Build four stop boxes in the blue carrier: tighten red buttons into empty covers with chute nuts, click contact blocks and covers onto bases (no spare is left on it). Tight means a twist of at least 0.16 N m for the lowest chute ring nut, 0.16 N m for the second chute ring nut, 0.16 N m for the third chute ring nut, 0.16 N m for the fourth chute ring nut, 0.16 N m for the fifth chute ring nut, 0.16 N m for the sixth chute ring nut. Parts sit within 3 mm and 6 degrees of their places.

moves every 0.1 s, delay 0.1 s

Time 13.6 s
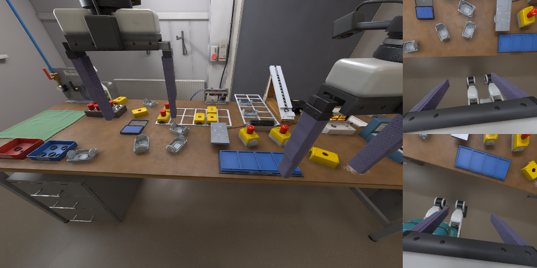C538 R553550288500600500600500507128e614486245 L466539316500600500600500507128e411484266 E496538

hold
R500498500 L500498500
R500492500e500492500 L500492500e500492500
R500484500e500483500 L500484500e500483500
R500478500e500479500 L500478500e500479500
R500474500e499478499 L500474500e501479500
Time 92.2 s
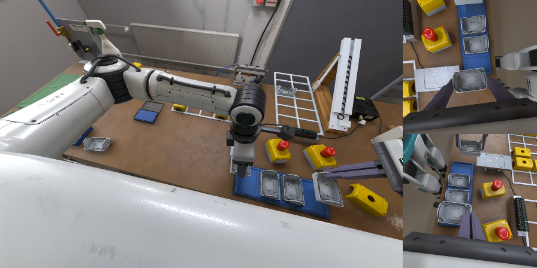C557 R602616281454588511525501597003e633533202 L538614290519598495480499402091e454548316 E513557

R500516497 L522517476500503499500
L510521488
R500500500 L503514497
R500499500500500500500
hold
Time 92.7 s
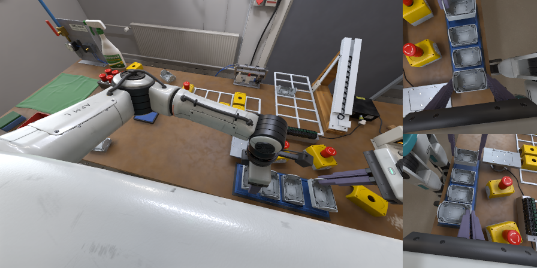C557 R602620280454588511524500597003e633534202 L544622283519598495477500403091e461553313 E513557

hold
R499509501 L498509500
R499517501 L497519501500501500500
R500518501 L498519501
R500514500500500500511 L499515501500500500511
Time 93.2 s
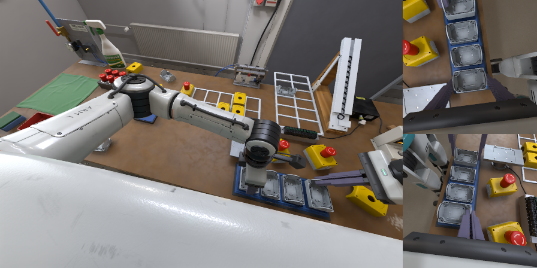C557 R602626281454588511524500597003e634535205 L543628284519598495476499403091e460556312 E513557

R500508499 L500508500
hold
hold
hold
hold
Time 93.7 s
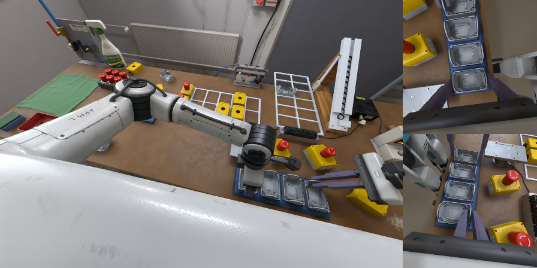C557 R602628280454588511524500597014e634536205 L543630284519598495476500403102e460557312 E513557

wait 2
R504490499 L498489500
R508480499 L496479501
R510476499500501500500 L495475503e496484506
R511477503500503499500 L493476507500497501500
R515477513498509498500 L489480518500491502500
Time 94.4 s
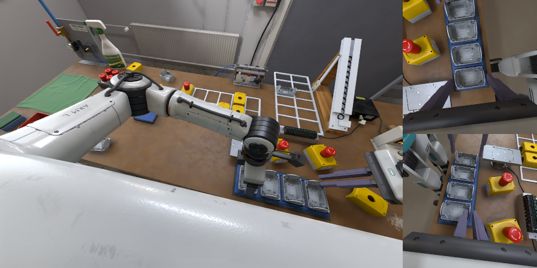C557 R606620280454588512525500597014e633533202 L542621285519598495477500403102e458551314 E513557

R520478524497515497523 L483484531501486503506
R526482535496522496500 L478487541501482504500
R532487542495527495500 L474490547501478504500
R535491546496529495500 L472494549502477504500
R536495546498530496500e502503528 L470497550503477503500
